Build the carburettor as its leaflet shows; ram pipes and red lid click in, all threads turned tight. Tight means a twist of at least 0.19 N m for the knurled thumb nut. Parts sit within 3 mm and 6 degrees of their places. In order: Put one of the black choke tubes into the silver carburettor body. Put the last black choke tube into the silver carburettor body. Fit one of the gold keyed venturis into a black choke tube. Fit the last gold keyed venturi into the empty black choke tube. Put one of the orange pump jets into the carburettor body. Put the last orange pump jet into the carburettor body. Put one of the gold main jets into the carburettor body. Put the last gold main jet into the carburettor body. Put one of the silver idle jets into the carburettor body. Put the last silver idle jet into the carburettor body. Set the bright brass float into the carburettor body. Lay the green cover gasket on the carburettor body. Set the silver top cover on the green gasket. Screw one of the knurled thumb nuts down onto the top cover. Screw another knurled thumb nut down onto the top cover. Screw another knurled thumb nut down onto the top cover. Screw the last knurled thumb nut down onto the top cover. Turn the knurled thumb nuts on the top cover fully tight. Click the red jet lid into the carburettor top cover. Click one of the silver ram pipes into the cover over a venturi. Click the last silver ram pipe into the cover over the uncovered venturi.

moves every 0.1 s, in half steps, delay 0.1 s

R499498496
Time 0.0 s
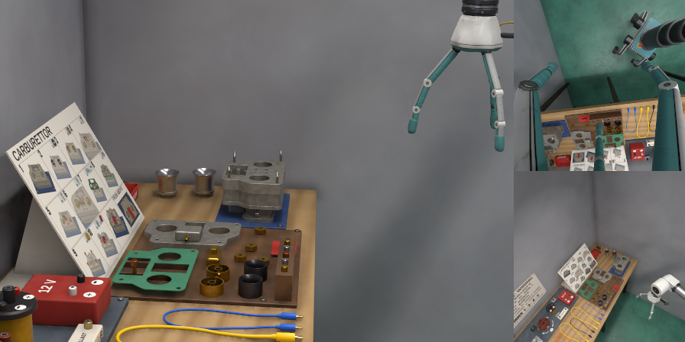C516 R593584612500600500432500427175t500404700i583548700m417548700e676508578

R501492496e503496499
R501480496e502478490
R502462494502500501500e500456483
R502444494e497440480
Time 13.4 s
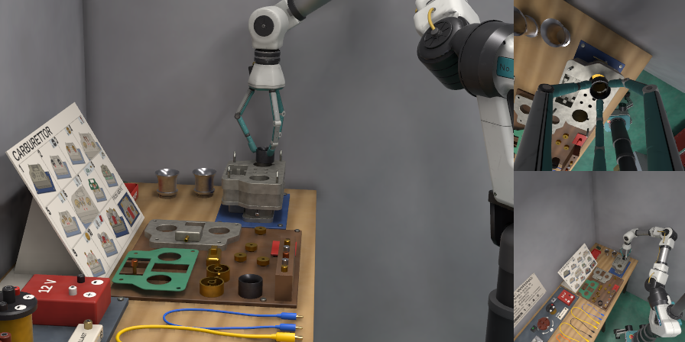C516 R508625735500600500599500487038t500476699i523514699m478514699e585507720

hold
hold
R499498496
hold
R499498496
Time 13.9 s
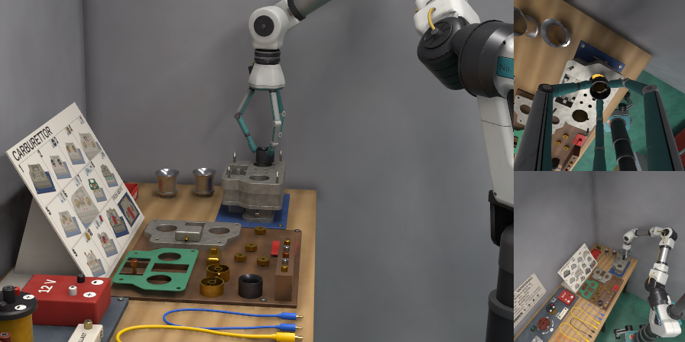C516 R508626735500600500599500487038t500476699i522514699m478514699e585507720

hold
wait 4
R496498499
R492500499499500497500t500513497i478489493m522489492
R492502499
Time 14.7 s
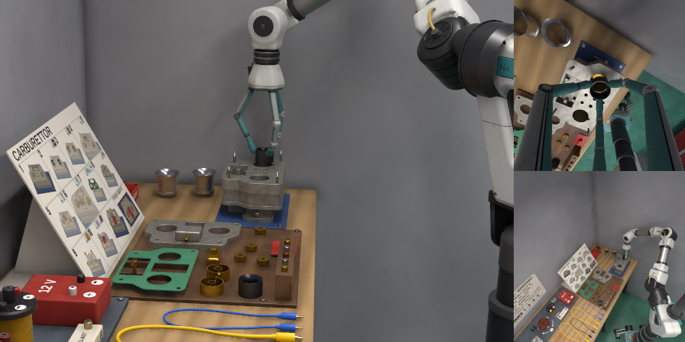C516 R507626735500600500599500487038t500476699i522514699m478514699e584507720

R496504501
R500512500
R503520499
R503528497
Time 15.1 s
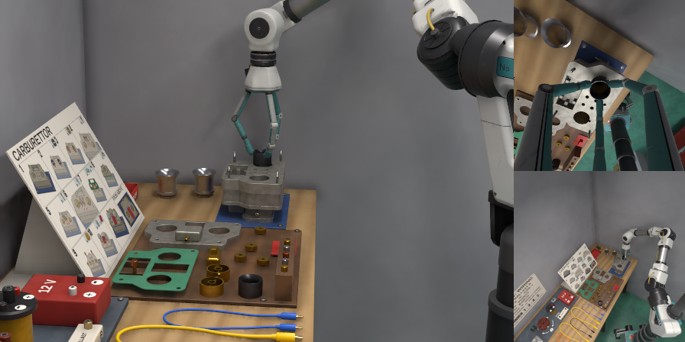C516 R506628735501600499599499487038t500476699i522514699m478514699e582509721

R501528496
R501518498
hold
hold
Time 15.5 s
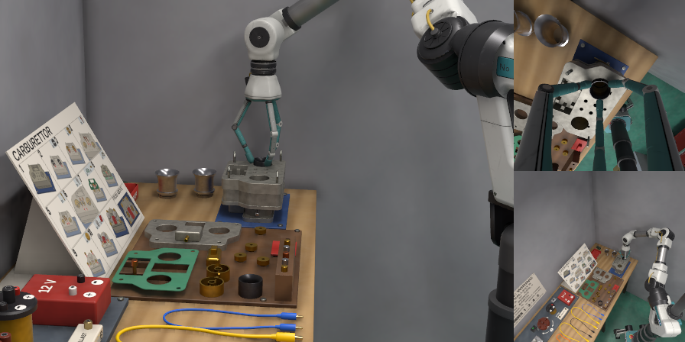C516 R506632736501600499599499487038t500476699i522514699m478514699e581510722

hold
R501498496t500510498i484491495m517492495
Rt500503499i494497498m506497498
Rt500499500i500501500m499500500
Rt500499500i501501500m499501500
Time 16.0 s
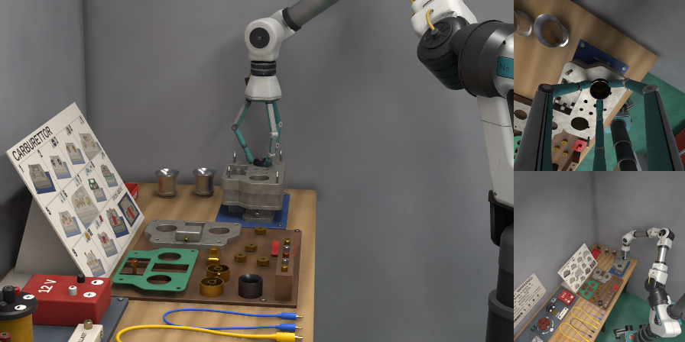C516 R506632735501600499599499487040t500475699i523514699m477514699e581510722

Rt500498500i501501500m499501500
Rt500498500i502501500m499501500
Rt500497500i502501500m498501500
Rt500497500
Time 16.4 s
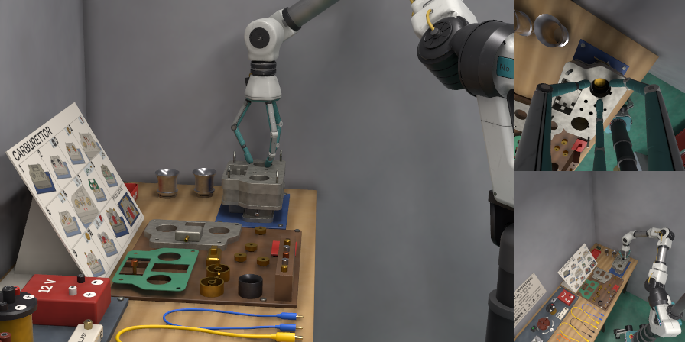C516 R506632735501600499599499487045t500472699i525516699m475515699e581510722

Ri501500500
hold
Rt500499500
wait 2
R500482489t500497500i503501500m497501500
R500470477e503498499
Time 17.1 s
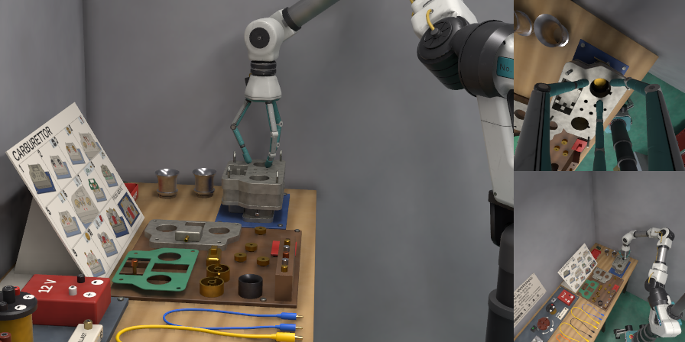C516 R506632735501600499599499488049t500469699i527516699m473516699e581510721

R499466444e502490494
R497474414
R496480383
R494482370
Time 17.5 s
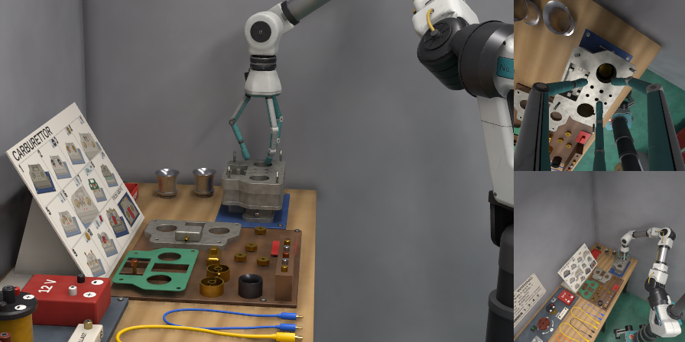C516 R506627722501600500599499488054t500467699i529517699m471517699e582506719

R495482362500502500500
R494484359
R494488359
R494496359
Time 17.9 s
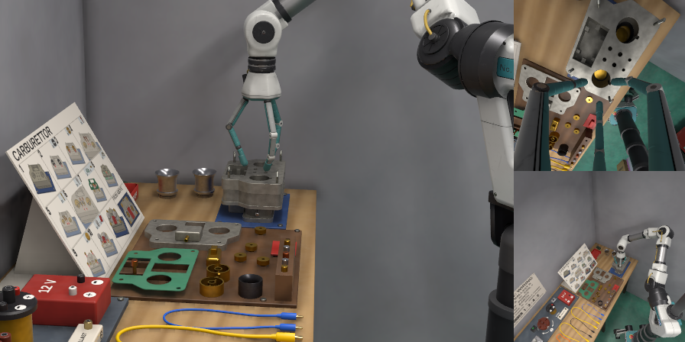C516 R504625698501600500599499487054t500467699i529517699m471517699e576500715

R494506359
R493514361e429516491
R495520362
R494524364
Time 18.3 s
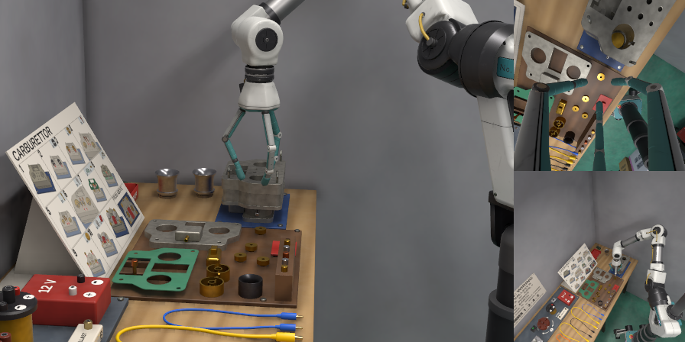C516 R503627674501600500599499487054t500467699i529517699m471517699e564501712

R495526362499502502500
R495526362
R494524364
R496522366
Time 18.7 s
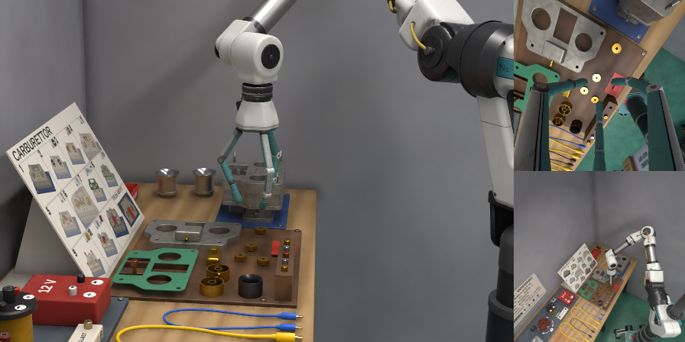C516 R502632650501600501599499486054t500467699i529517699m471517699e546508707

R495520373
R495520379
R495520379e409514422
R495522373e409504401
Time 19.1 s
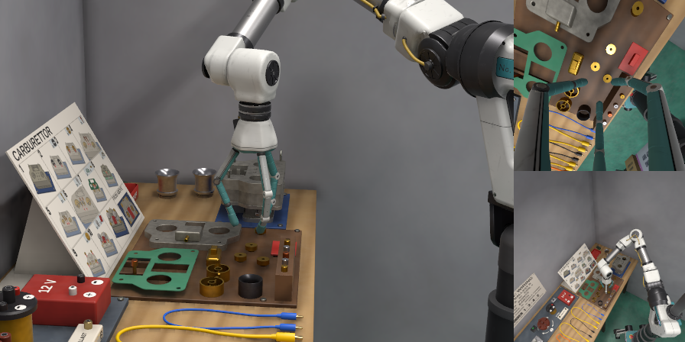C516 R500636629500600501599500486054t500467699i529517699m471517699e528512696

R497522369e414498386
R497522373e426494381
R500524396e443500398
R503530429497502501500e460510430
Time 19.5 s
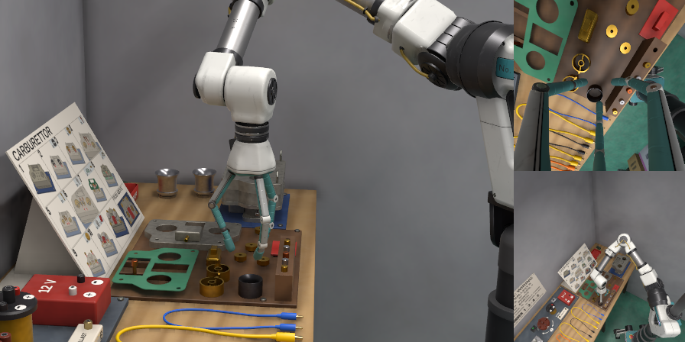C516 R499640607501600501599500486054t500467699i529517699m471517699e513510673

R504528461
hold
R501504496
hold
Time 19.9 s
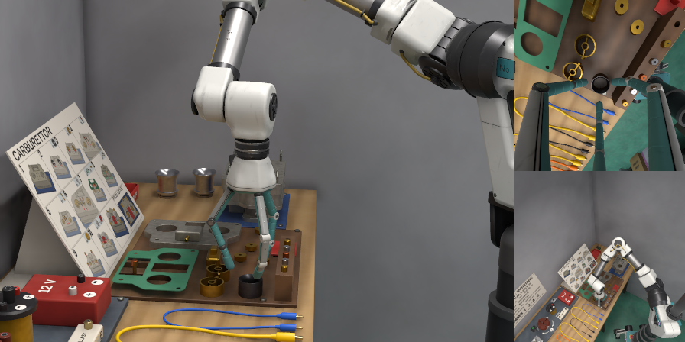C516 R499644602500600500599500485054t500467699i529517699m471517699e510512667

hold
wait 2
R506498502
hold
hold
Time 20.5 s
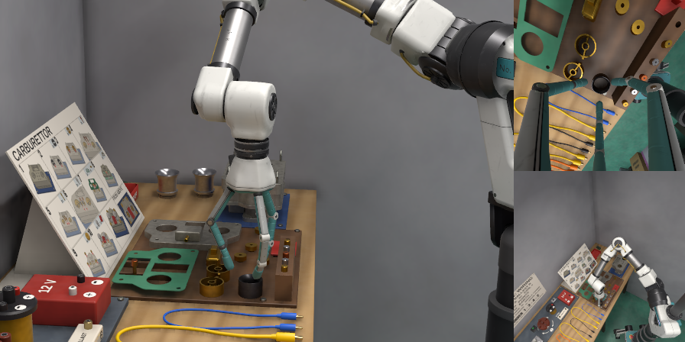C516 R499644602500600500599500485054t500467699i529517699m471517699e510512668

hold
hold
R503498499
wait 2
R504510499
R504522499
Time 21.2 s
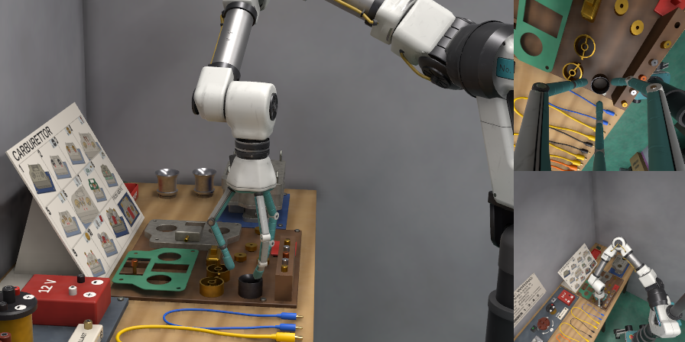C516 R499644602500600500599500485054t500467699i529517699m471517699e510512667

R506530502
R504530499t500502500i498499500m502499500
R504520499t500504500i496498500m504498500
R504510499t500504500
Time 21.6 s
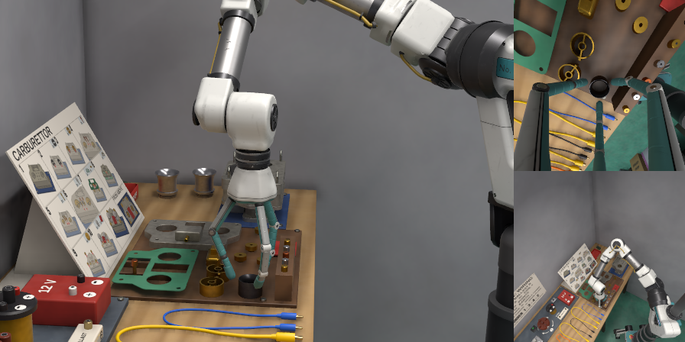C516 R500650603500600500599500485050t500468699i527516699m473516699e508514665

R503502499t500504500i496498500m504498500
Rt500504500i496498500m504498500
Rt500504500i496498500m504498500
Rt500499500i497498500m499500500
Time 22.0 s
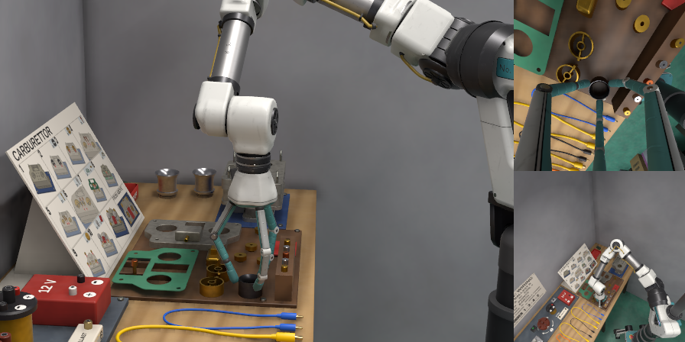C516 R500650603500600500599500485041t500473699i523514699m477514699e508514665

Rt500503499i496497499m504497499
R503496499t500510497i488493496m512492496
R503490499t500516495i481489493m520488493
R504482501t500516496i480489493m521488493
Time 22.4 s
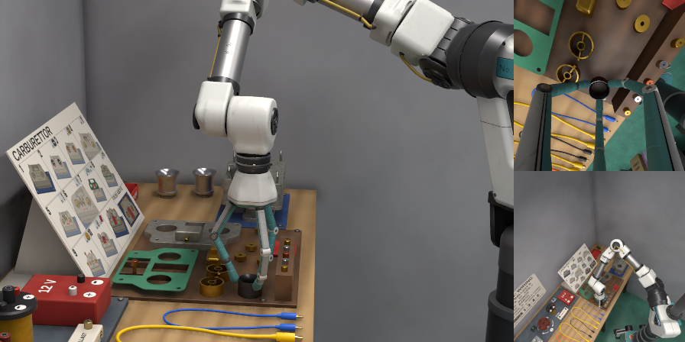C516 R499650603500600500599500485038t500474698i521512699m478513699e508514665

R503472514
R505466532
R504464563
R506466589
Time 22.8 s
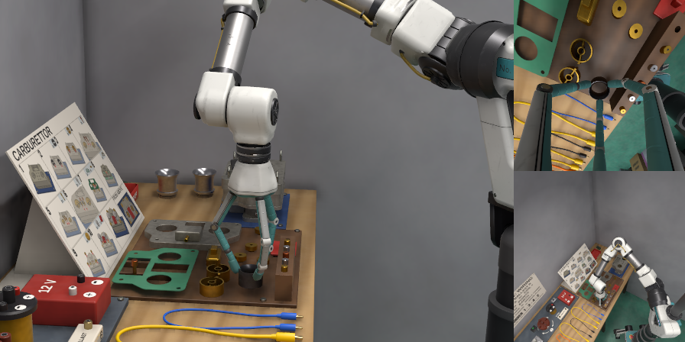C516 R500645608500600500599500485037t500475698i521513699m478514699e512512673

R508466612
R509466620
R510468619e595526631
R509470614e594492592
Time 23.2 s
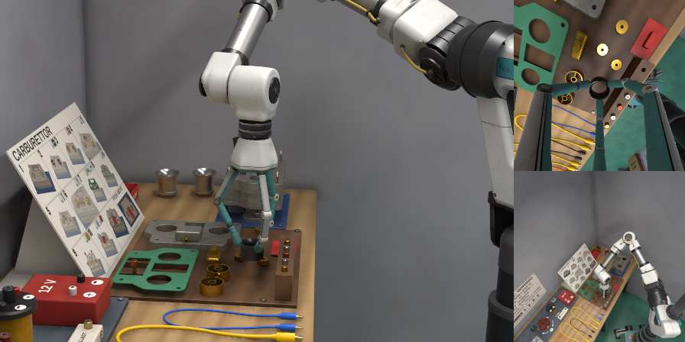C516 R500640628500600499599500485037t500475698i521513699m478514699e527516697

R509468614e596464565
R509466616e597452548
R510466619e601454545
R510466623
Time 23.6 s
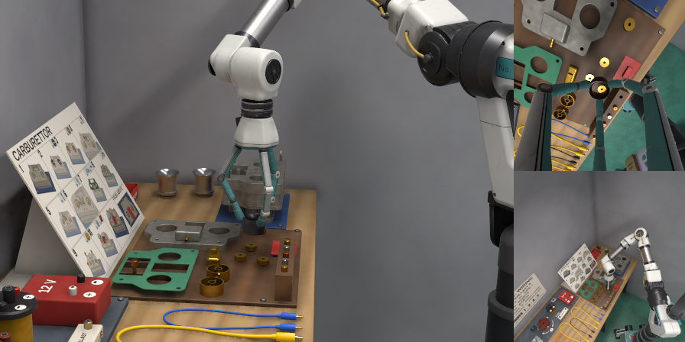C516 R502634648500600499599500485037t500475698i521513699m478514699e544509707

R509466627
R509466627
R509466627
R509466627
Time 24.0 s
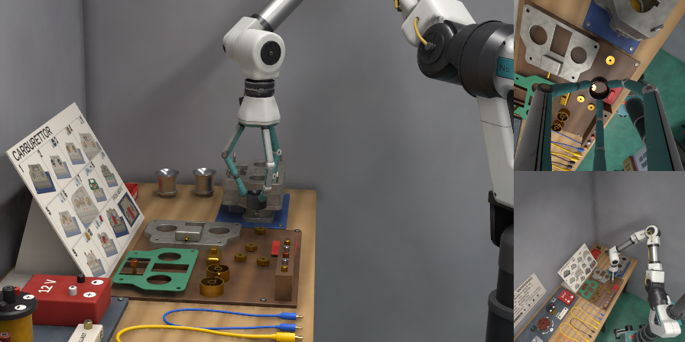C516 R503629671500600499599500485037t500475698i521513699m478514699e562502712

R507468626
R509472627
R508480622
R509486616
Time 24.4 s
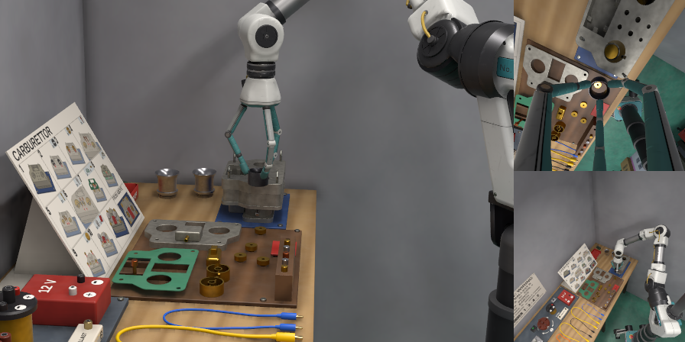C516 R504624693500600499599500485037t500475698i521513699m478514699e575500715

R507496592i479490493
R504506565
R504508536
hold
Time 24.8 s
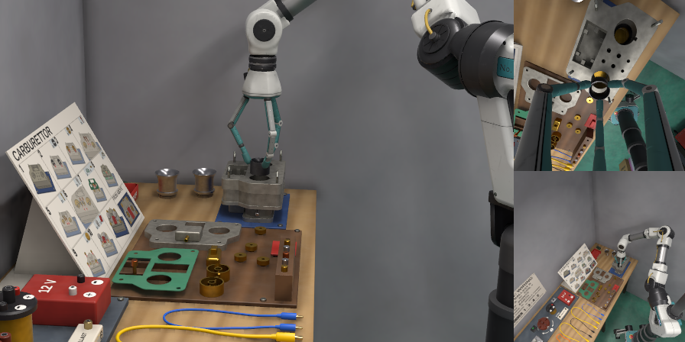C516 R505625707500600499599500485037t500475698i521513699m478514699e579502717

hold
hold
R501498498
hold
hold
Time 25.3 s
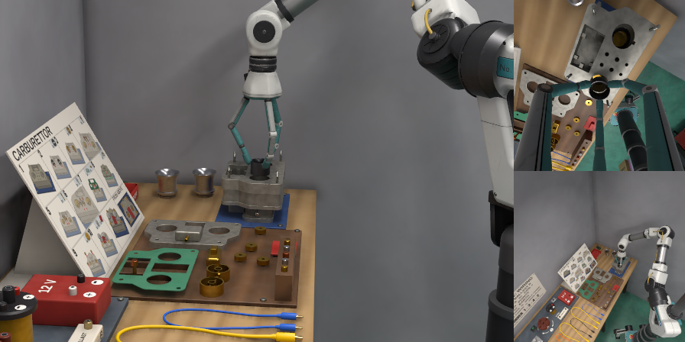C516 R505625708500600500599500485037t500475698i521513699m478514699e579502717

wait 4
R501496496
hold
hold
R501498498
hold
hold
R501502498
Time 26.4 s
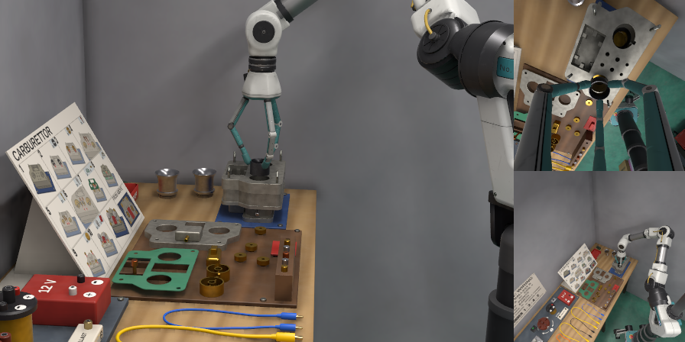C516 R505625708500600500599500485037t500475698i521513699m478514699e579502716

R501506498
R501516498
R500524500
R501530498
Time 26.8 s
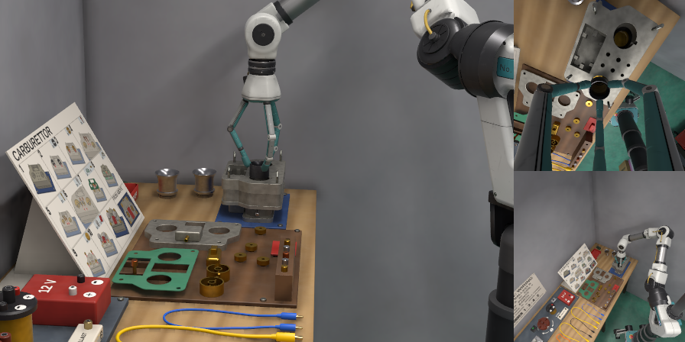C516 R504628708500600500599500485037t500475698i521513699m478514699e578503717

R501530498
R501520496
Rt500513497i480488493m521488493
hold
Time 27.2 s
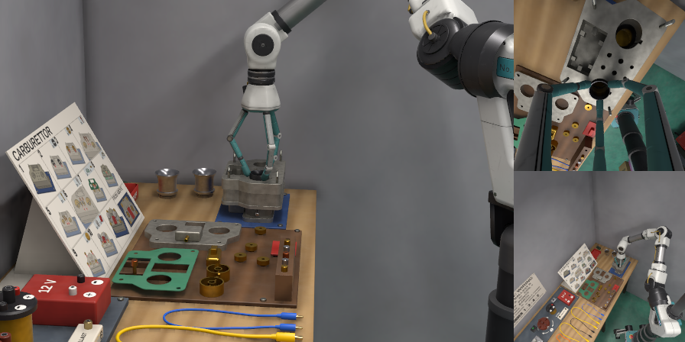C516 R504632708500600500599500485037t500475698i521513699m478514699e576505718

hold
R501498498t500507498i489495497m511494497
Rt500501500i500501500m499500500
Rt500499500m499500500
Rt500498500i501501500m498500500
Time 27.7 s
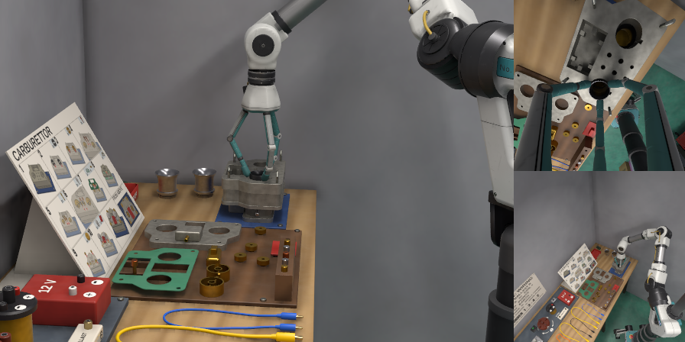C516 R504632708500600500599500485040t500474699i523514699m477515699e576505718

R503498499t500498500i501501500m498500500
Ri501501500m498501500
Ri501501500
hold
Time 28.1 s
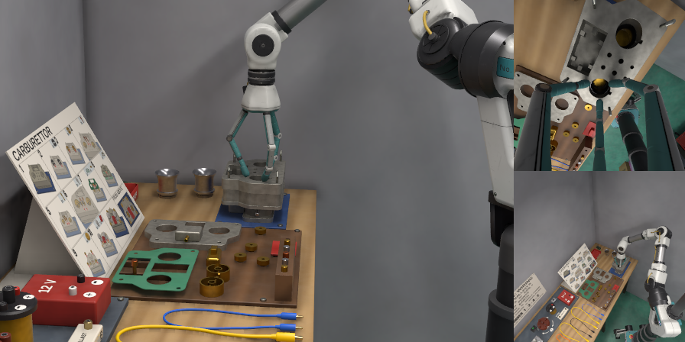C516 R504632708500600500599500485043t500472699i523515699m475515699e576505718

hold
Ri501500500
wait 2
R499484491500504500500t500497500i504502500m497502500
R497472478500506500500t500496500m496502500
R491470450500516500500t500496501
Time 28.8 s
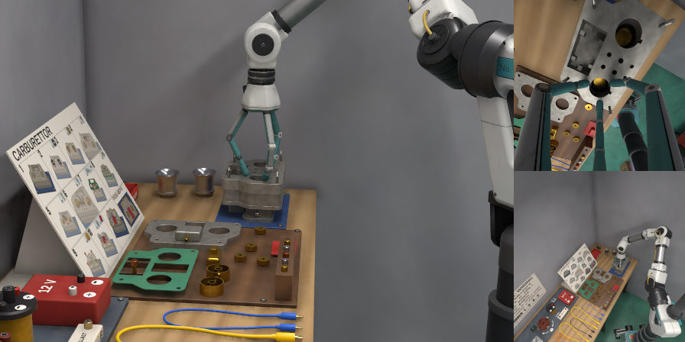C516 R504630707500600500599500483050t500469699i527516699m473517699e576504717

R484480422500524500500i502500501m499500501
R478492396500532500500t500498501
R474502380500536500500t500499500
R473512371500540500500e418508479
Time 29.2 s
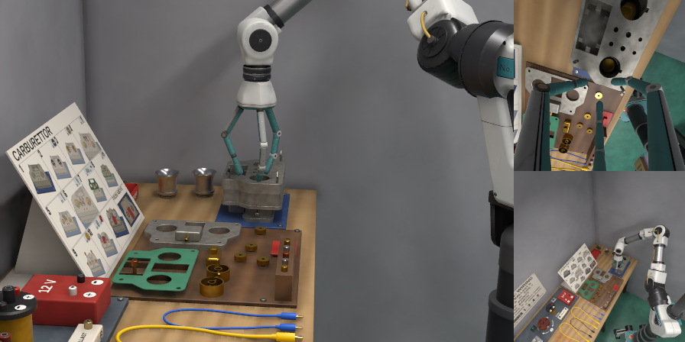C516 R500628691500600500594500467054t500467700i529516700m471517700e568500713

R473518369500542500500
R473524371499542502500
R474524373499542502500
R475526371497540501500
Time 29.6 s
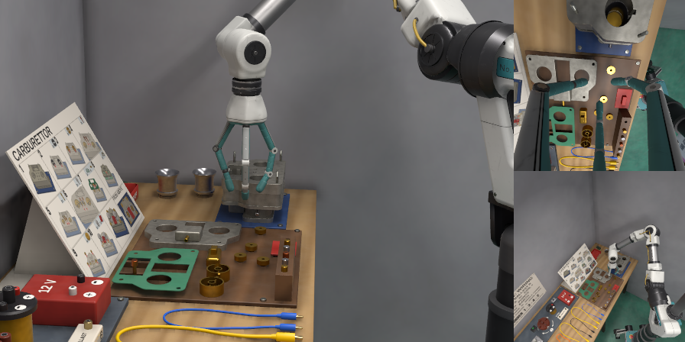C516 R495633668500600501583500444054t500467700i529516700m472517700e552502707

R475524371498542499500
R475524371498542499500
R472524373499542502500e400514423
R472524373499540502500e404504407
